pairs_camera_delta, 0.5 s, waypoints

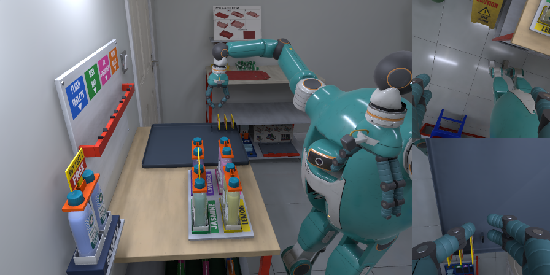R 46 -151 1266, -6 88 46, -100 -2 -8, 15, tips 0 -17 145, 12 15 146, -12 15 146. L 319 99 574, 0 88 48, -31 -45 84, 126, tips 0 75 145, 12 -74 147, -12 -74 147. Base. Camera 676, 0 -88 -47

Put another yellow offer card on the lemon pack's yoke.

R: position x=+18 y=-1 z=+141 rotation rx=+0.4 ry=+0.0 rz=-0.2 grip=+1 thumb thumb_x=+0 thumb_y=+0 thumb_z=+0 index index_x=+0 index_y=+0 index_z=+0 middle middle_x=+0 middle_y=+0 middle_z=+0 | L: position x=+0 y=+1 z=+0 rotation rx=+0.0 ry=+0.1 rz=-0.1 | base forward=+0 left=+0 turn_left=+0.0
